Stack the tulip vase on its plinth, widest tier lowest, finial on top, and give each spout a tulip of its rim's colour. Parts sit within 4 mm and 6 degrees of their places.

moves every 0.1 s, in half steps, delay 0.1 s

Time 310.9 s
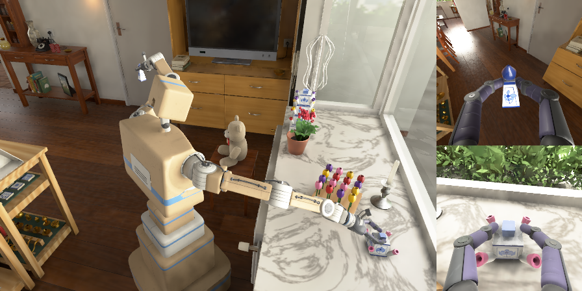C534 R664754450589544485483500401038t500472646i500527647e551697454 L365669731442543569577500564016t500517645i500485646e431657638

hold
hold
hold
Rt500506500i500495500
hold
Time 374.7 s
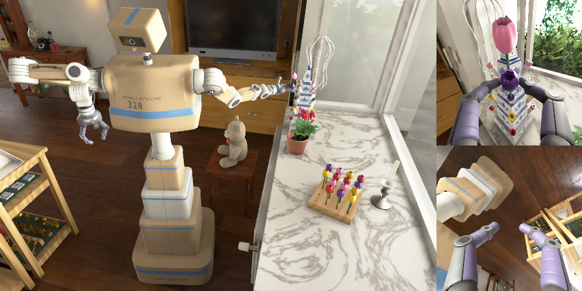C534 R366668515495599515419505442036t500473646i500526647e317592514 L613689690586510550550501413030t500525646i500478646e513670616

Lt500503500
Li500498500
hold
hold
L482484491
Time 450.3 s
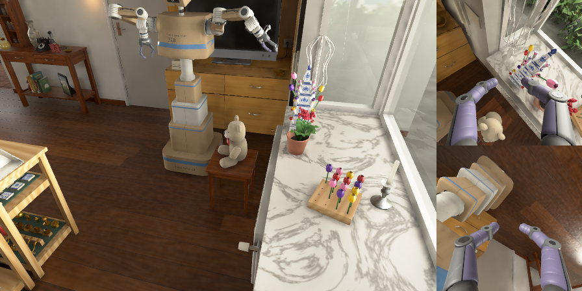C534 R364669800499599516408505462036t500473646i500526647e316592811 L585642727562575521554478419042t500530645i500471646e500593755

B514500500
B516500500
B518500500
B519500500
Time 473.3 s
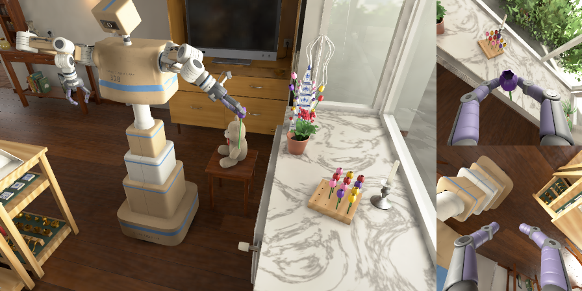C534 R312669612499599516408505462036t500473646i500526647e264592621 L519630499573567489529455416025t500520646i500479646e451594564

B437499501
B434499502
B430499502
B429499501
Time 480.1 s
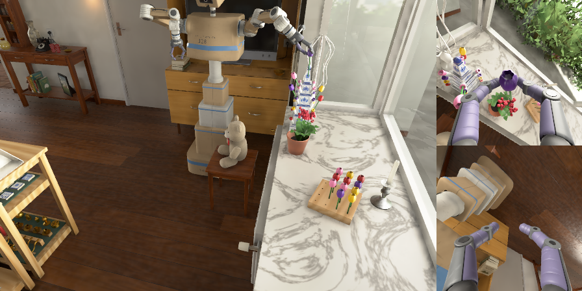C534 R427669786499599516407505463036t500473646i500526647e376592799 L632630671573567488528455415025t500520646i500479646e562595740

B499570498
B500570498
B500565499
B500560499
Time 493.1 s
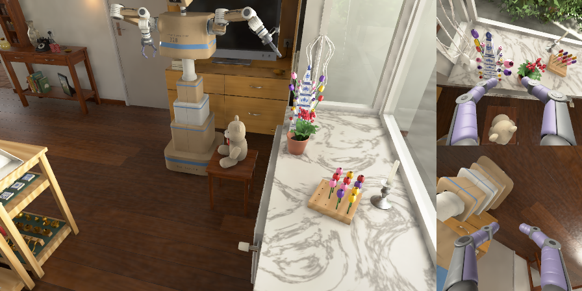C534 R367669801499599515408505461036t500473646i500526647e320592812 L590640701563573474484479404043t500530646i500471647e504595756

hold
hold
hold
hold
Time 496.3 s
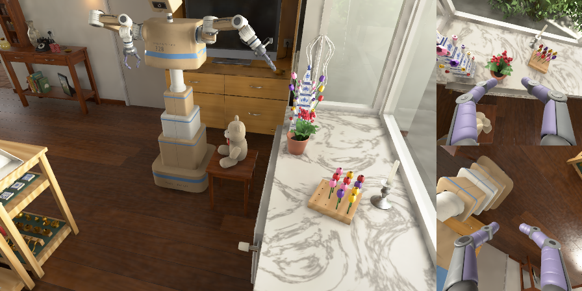C534 R349669742499599516408505461036t500473646i500526647e302592753 L573641643563573474485479403043t500530646i500471647e486595698

B545499500
B545499500
B547499501
B547499501
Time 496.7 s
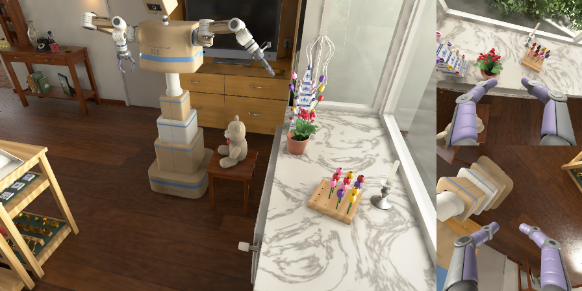C534 R344669724499599516408505461036t500473646i500526647e297592735 L568641625563573474485479403043t500530646i500471647e481595680

B547499500
B548499500
B548499500
B549499500
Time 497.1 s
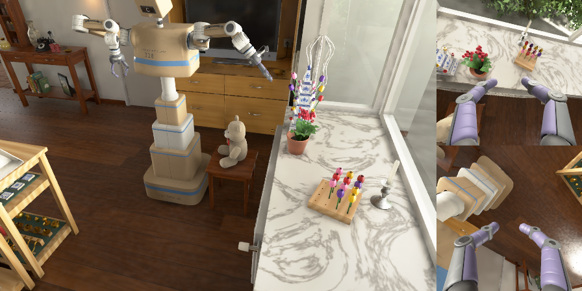C534 R338669705499599516408505461036t500473646i500526647e291592716 L562641605563573474485479403043t500530646i500471647e475595660

B550500500
B550500501
B549499501
B549499500
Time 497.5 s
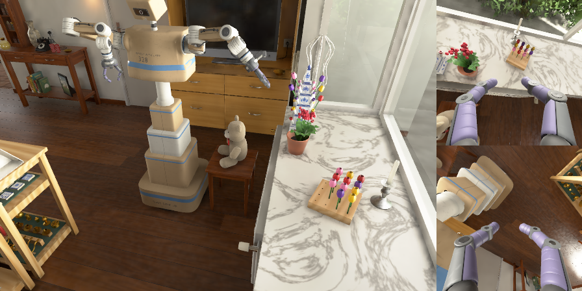C534 R333669684499599516408505461036t500473646i500526647e285592695 L556641585563573474485479403043t500530646i500471647e470595640

B549499500
B550499500
B549499500
B550499500
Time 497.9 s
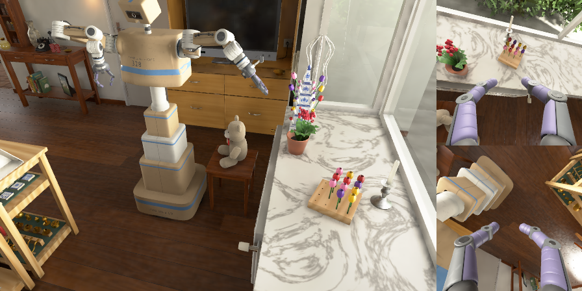C534 R327669664499599516408505461036t500473646i500526647e279592675 L551641565563573474485479403043t500530646i500471647e464595620

B549499501
B548499501
B548499500
B547499500
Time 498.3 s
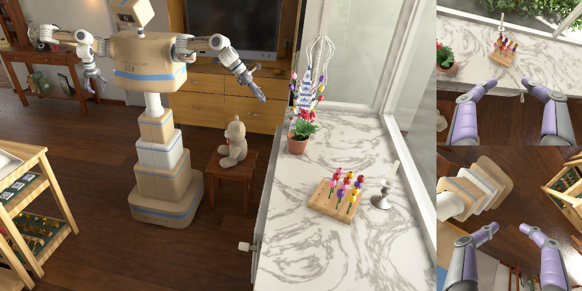C534 R321669644499599516408505461036t500473646i500526647e274592655 L545641545563573474485479403043t500530646i500471647e458595600

B547499500
B546500500
B545500501
B544499501
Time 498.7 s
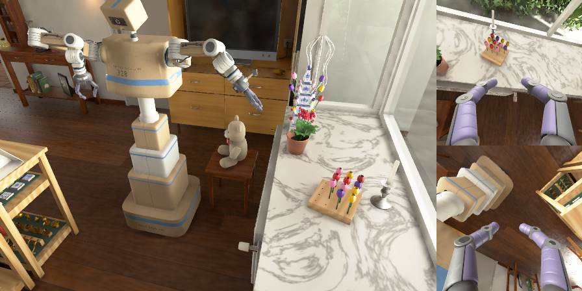C534 R316669625499599516408505461036t500473646i500526647e268592636 L540641526563573474485479403043t500530646i500471647e453595581

B543499500
B542499500
B541499500
B540499500
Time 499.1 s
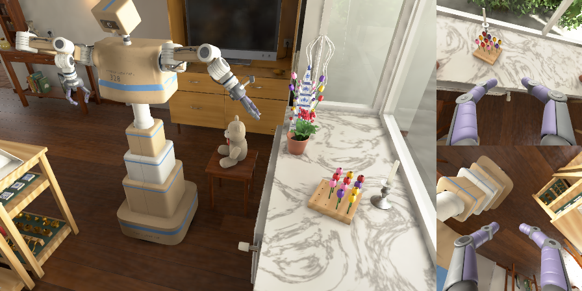C534 R311669607499599516408505460036t500473646i500526647e263592618 L535641509563573474485479403043t500530646i500471647e448595564

B539500500
B538500501
B536499501
B535499500
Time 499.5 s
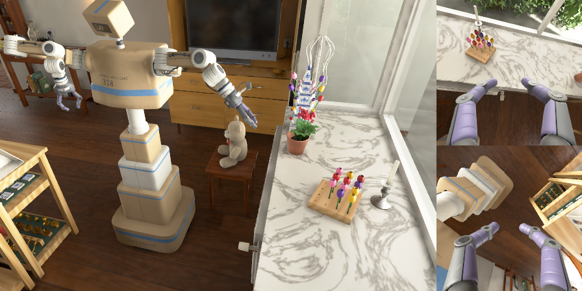C534 R306669591499599516408505460036t500473646i500526647e259592602 L530641493563573474485479403043t500530646i500471647e444595548

B533499500
B532499500
B531500500
B529500500
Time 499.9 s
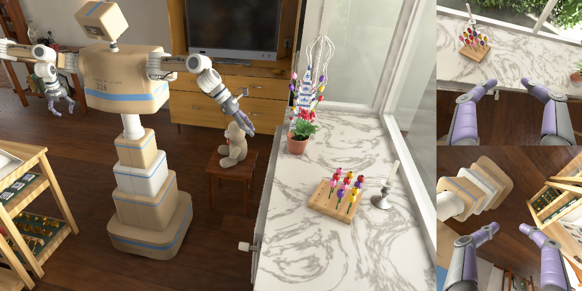C534 R302669578499599516408505460036t500473646i500526647e255592588 L526641480563573474485479403043t500530646i500471647e439595534

B527500500
B524499500
B523499500
B521500500
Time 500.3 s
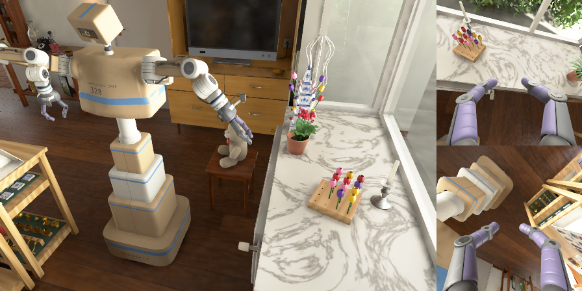C534 R299669566499599516408505460036t500473646i500526647e252592577 L524641468563573474485479403043t500530646i500471647e436595523

B519500500
B518500501
B516499501
B514500500
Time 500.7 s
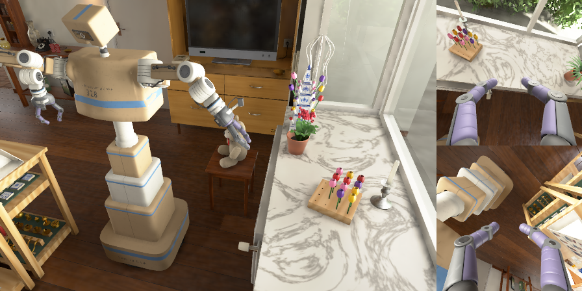C534 R297669558499599516408505460036t500473646i500526647e249592569 L521641461563573475485479403043t500530646i500471647e434595515

B512500500
B510500500
B508500500
B505500500
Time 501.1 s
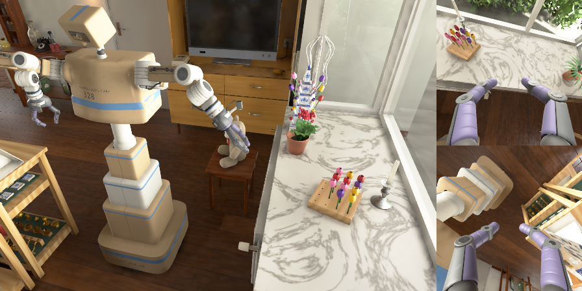C534 R296669553499599516408505460036t500473646i500526647e248592564 L520641456563573475486479403043t500530646i500471647e433595510

B503500500
hold
hold
hold
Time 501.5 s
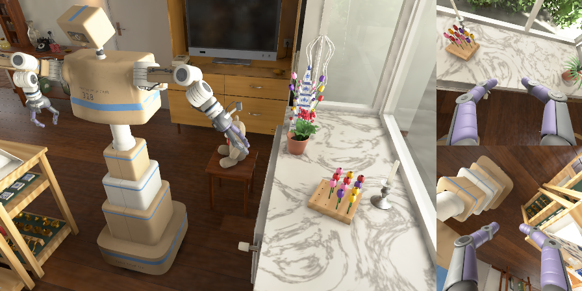C534 R295669552499599516408505460036t500473646i500526647e247592562 L520641454563573474485479403043t500530646i500471647e432595508

B500501501
B502506504
B504515509
B507525514
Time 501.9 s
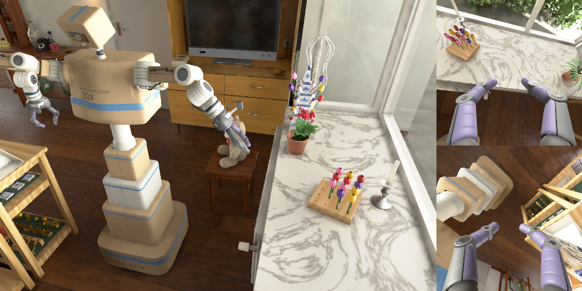C534 R296669551499599515409505459036t500473646i500526647e248592561 L521640455564573475486479403043t500530646i500471647e434595508

B509533520
B511541525
B513549529
B515554532
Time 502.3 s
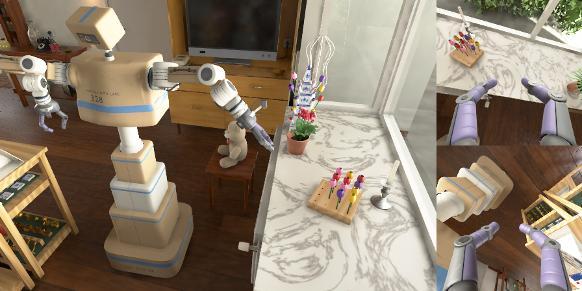C534 R313669539498599515411505454036t500473646i500526647e263592548 L544641457565573479492479403043t500530646i500471647e451595506

B516560536
B516564539
B517567540
B517569541
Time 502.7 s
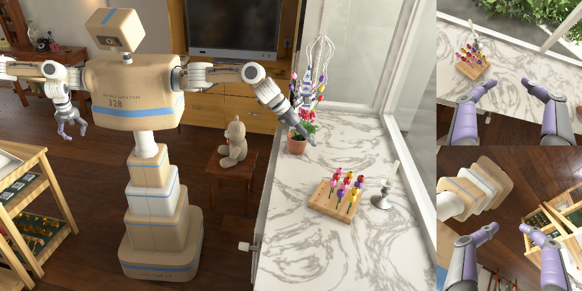C534 R344669521496599515417505444036t500473646i500526647e291592526 L582641465567573486503479402043t500530646i500471647e482595503

B517568541
B517569542
B517567540
B516563537
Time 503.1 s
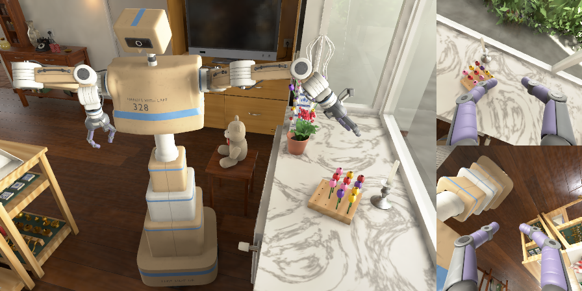C534 R380668506494599515424505435036t500473646i500526647e327592504 L623641479568573494515479403043t500530646i500471647e519595505

B515559535
B514552532
B512545528
B510539523
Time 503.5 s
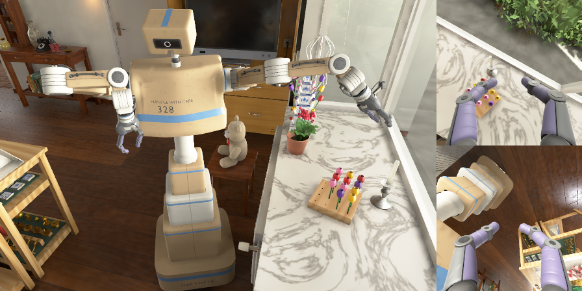C534 R411668497493599514431505428036t500473646i500526647e359592490 L656641494568573501524479405043t500530646i500471647e550595510

B508530517
B506522513
B503511508
hold
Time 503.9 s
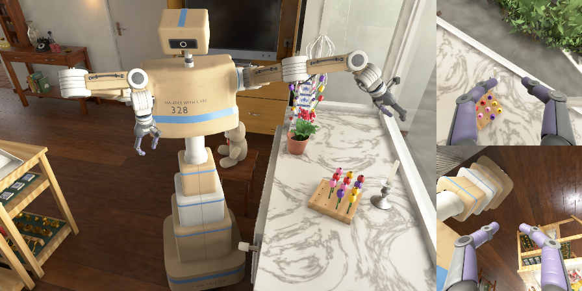C534 R426668494492599513435505424036t500473646i500526647e377592483 L671641503568573504529479407043t500530646i500471647e567594513

hold
hold
hold
hold
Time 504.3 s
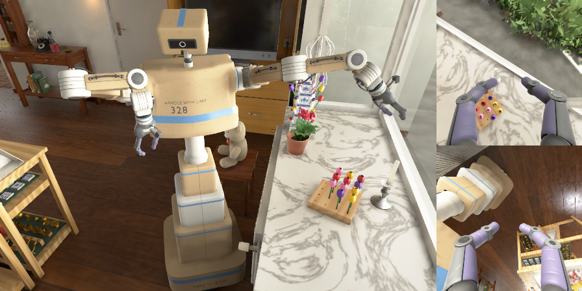C534 R425669494492599513435505424036t500473646i500526647e378592482 L670640503568573505529479407043t500530646i500471647e568595514

hold
hold
hold
hold
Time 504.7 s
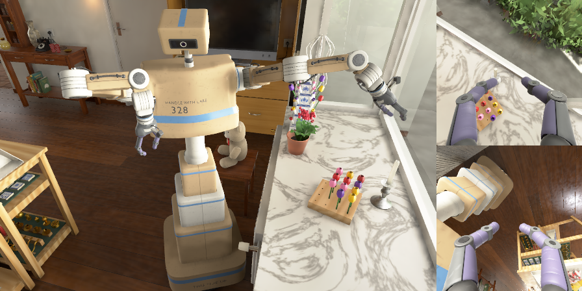C534 R426669494492599513435505424036t500473646i500526647e379592482 L671641503568573505529479407043t500530646i500471647e569595514

hold
L490514501499506497500
L482534498501512496500
L472556496501520491500
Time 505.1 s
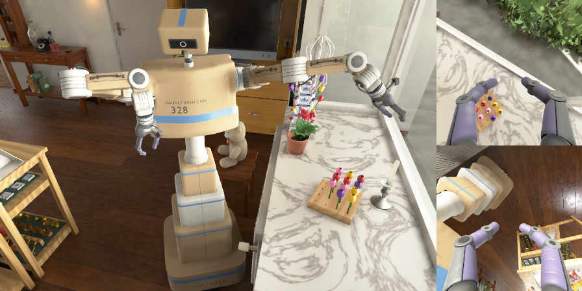C534 R426668494492599513435505424036t500473646i500526647e379592482 L670643503569572502526478406043t500530646i500471647e567596513

L467570495500526488500
L464580500502532487500
L464588507502534487500
L466588511500536488500
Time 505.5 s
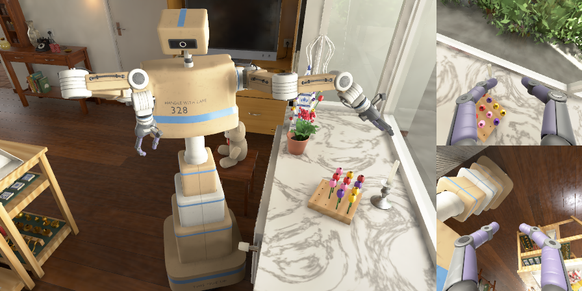C534 R426669493492599513435505424036t500473646i500526647e379592482 L663659501574566489505478403043t500530646i500471647e558607505

L467586514500536488500
L469582518500536488500e500564493
L471578522500536488500e512558500
L474576528499536490500
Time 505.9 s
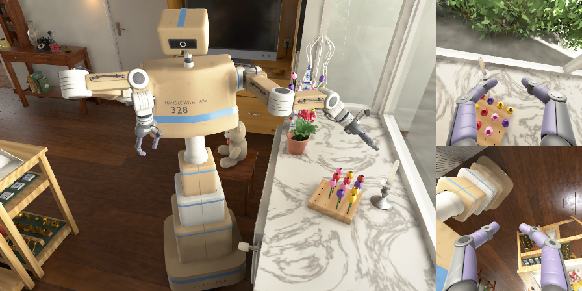C534 R426669494492599513435505424036t500473646i500526647e379592482 L657677504574560470478480405043t500530646i500471647e555621501

L476574532499538490500
L479570536499538490500
L481568540498538489500
L483564544498536489500
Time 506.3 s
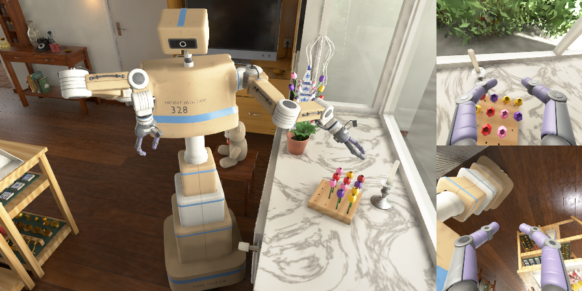C534 R426669494492599513435505424036t500473646i500526647e379592482 L652693510568555451452483414043t500530646i500471647e562636505

L484562549499536490500
L485560552499538490500
L485560555499538490500
L488558562500538488500
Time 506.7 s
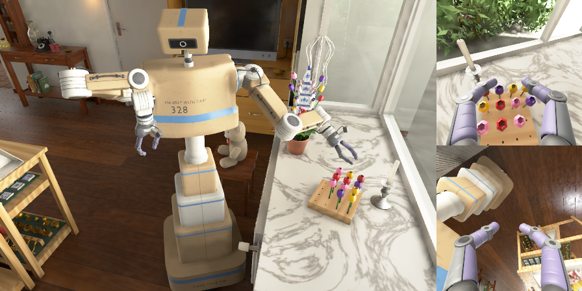C534 R426669494492599513435505424036t500473646i500526647e378592482 L649707520557550435430488430043t500530646i500471647e570659517

L490552563502536489500
L492550567501536491500
L493550569501536491500
L495544569501532491500
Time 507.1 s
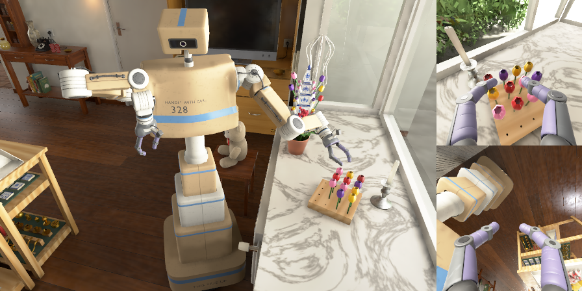C534 R426669494492599513435505424036t500473646i500526647e378592482 L647719533541547422413494451043t500530646i500471647e578671534

L497536560501526491500
L499530545502520494500
L499522531502514494500
L499512516502508497500
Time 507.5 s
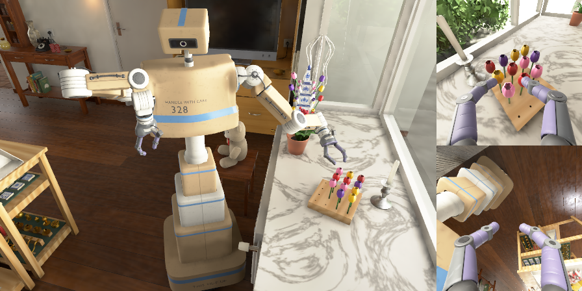C534 R426668494492599513435505424036t500473646i500526647e378592482 L647727544528546416405499468043t500530646i500471647e585674552

L500502507
L498498503
hold
hold
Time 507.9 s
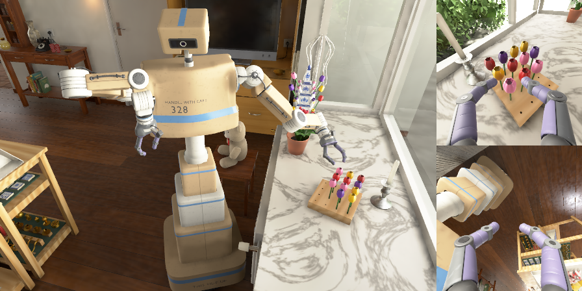C534 R426669494492599513435505424036t500473646i500526647e378592482 L647729546527546415405500470043t500530646i500471647e586674556

L499498502
hold
hold
hold
L499516494
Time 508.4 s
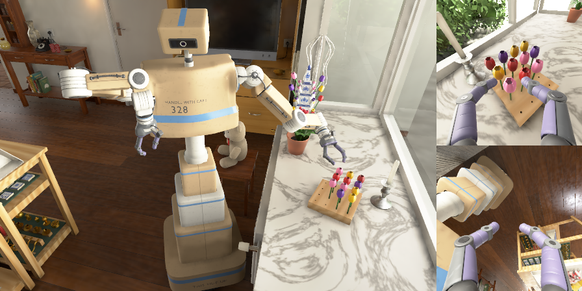C534 R426669494492599513435505424036t500473646i500526647e378592482 L647729546527546416405500470043t500530646i500471647e586674556

L503534488
L504540486
L503536488
L502530489501498498500
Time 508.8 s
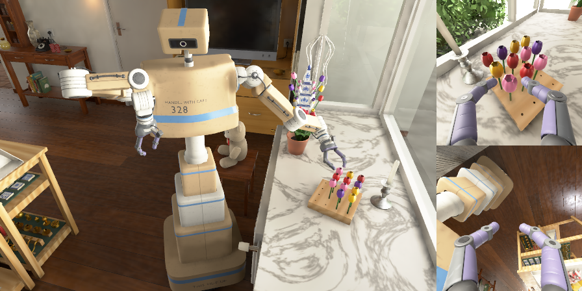C534 R426669494492599513435505424036t500473646i500526647e378592482 L648736543527546415405500470043t500530646i500471647e588674558

L503524492
L499514497
hold
hold
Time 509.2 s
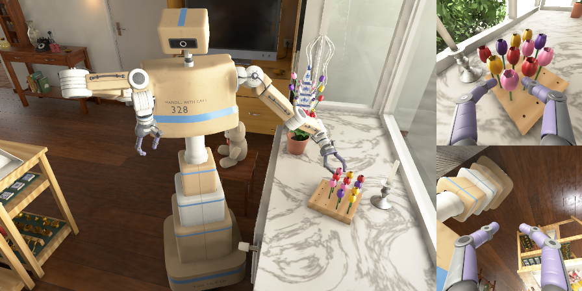C534 R426669494492599513435505424036t500473646i500526647e378592482 L648741541528546415405501469043t500530646i500471647e588674562

L497496501
hold
hold
Lt500495500i500505500
hold
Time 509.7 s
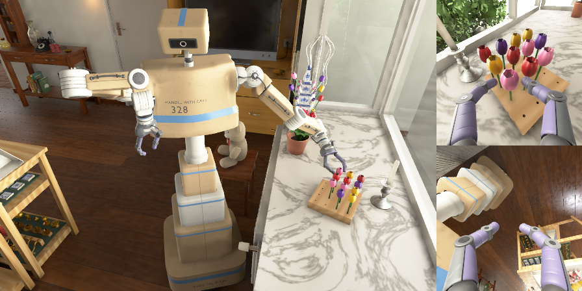C534 R426669494492599513435505424036t500473646i500526647e378592482 L648741541528546416405501469043t500530646i500471647e588674561

Lt500495500i500505500
Lt500495500i500506500
Lt500495500i500505500
Lt500495500i500506500
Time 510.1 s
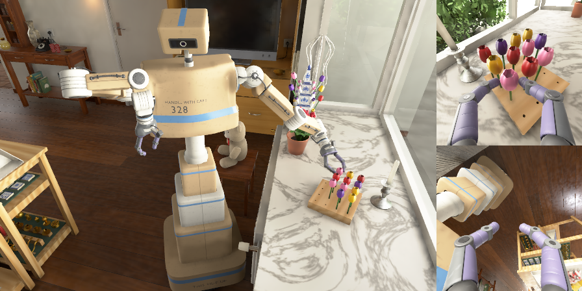C534 R426669494492599513435505424036t500473646i500526647e378592482 L648741541528546416405501469032t500524646i500476647e588674561

Lt500499500i500503499
Lt500495498i500510497
Lt500491496i500515494
Lt500489496i500516494
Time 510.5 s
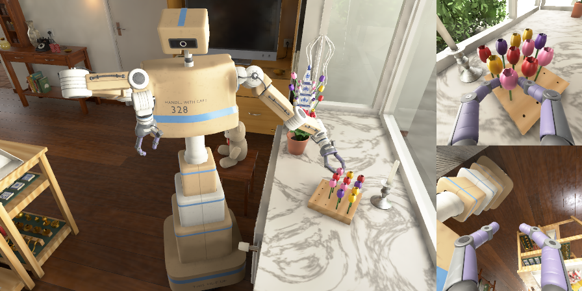C534 R426669494492599513435505424036t500473646i500526647e378592482 L648741541528546416405501469027t500522646i500478647e588674561

Lt500488496i500517494
hold
hold
L497474501
L496452502
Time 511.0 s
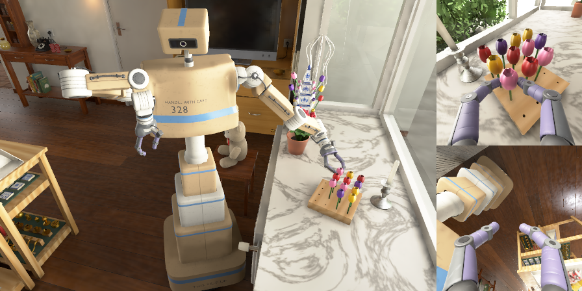C534 R426669494492599513435505424036t500473646i500526647e378592482 L648741542528546416405501469025t500521646i500479646e588674561

L497440501
L498434503502496501500
L498426506507488500500
L499416504513478499500
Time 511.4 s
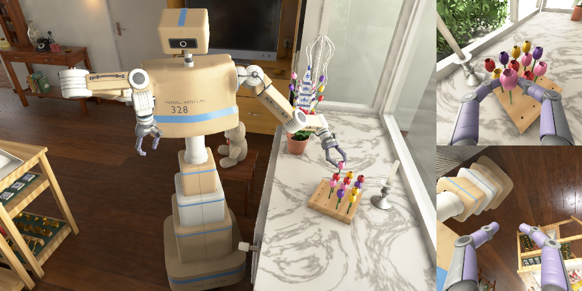C534 R426669494492599513435505424036t500473646i500526647e378592482 L648729542530548417406501467025t500521646i500479646e586673553

L498406496514470500500
L495400485515468503500e443518441
L494396470512466503500e436526455
L493394457511466502500
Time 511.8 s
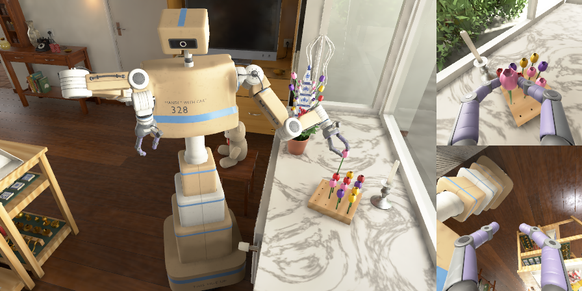C534 R426669494492599513435505424036t500473646i500526647e379592482 L649710540545558432415505448025t500521646i500479646e577675539

L490396446506468502500
L487402436502472501500
L485410428497476501500
L485416421496480499500
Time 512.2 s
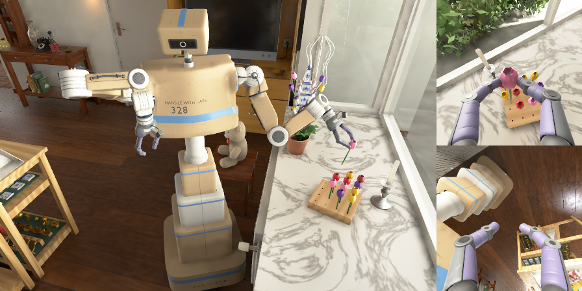C534 R426669494492599513435505424036t500473646i500526647e379592482 L647689528558561446428507431023t500520645i500480646e564683539

L484422418492484497500
L484428415491488496500
L483430410489488495500
L481434409489490495500
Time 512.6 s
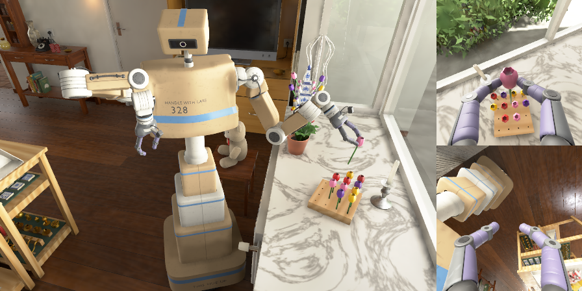C534 R426669494492599513435505424036t500473646i500526647e379592482 L645674510564559451436505423023t500520645i500480646e567687551

L481438406487494494500
L481440406487496494500
L480440403486496493500
L480444403486498493500
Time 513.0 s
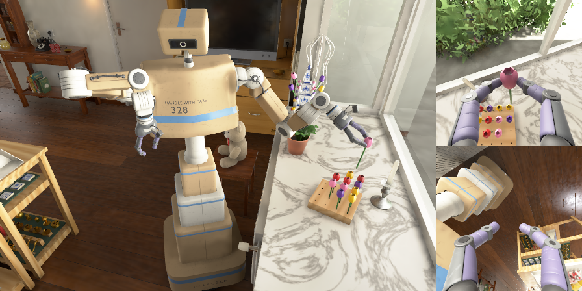C534 R426669494492599513435505424036t500473646i500526647e379592482 L641662490569552450441501419023t500520645i500480646e580680555

L481446401484500492500
L479448400481502492500
L479452405481502492500
L481454409483502493500
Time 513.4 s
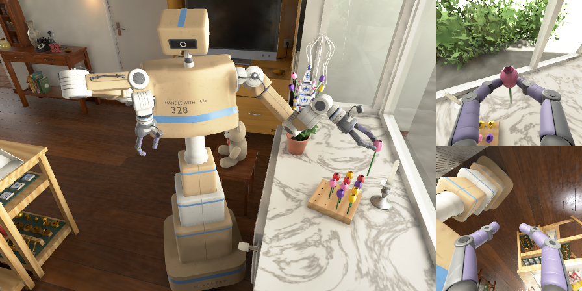C534 R426669494492599513435505424036t500473646i500526647e379592482 L638652469571543445441494419022t500520645i500481646e584672546

L485462425487504494500
L487472446489504495500
L491482463491502496500
L493486474492502497500
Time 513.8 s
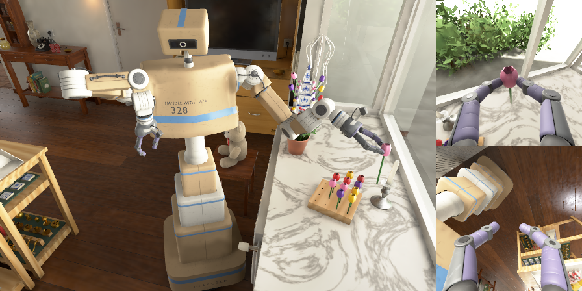C534 R426669493492599513435505424036t500473646i500526647e379592482 L635645454572536440440489421022t500520645i500481646e579669533

L492486476495502497500
L494486477495502497500
L494486477
L493488478496500499500
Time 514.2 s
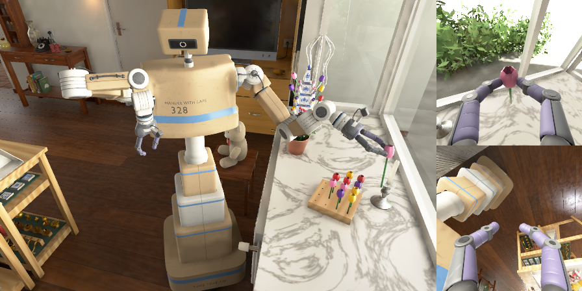C534 R426669494492599513435505424036t500473646i500526647e379592482 L634643448572532438438488422022t500520645i500481646e576668529

L493490488496500499500
hold
hold
hold
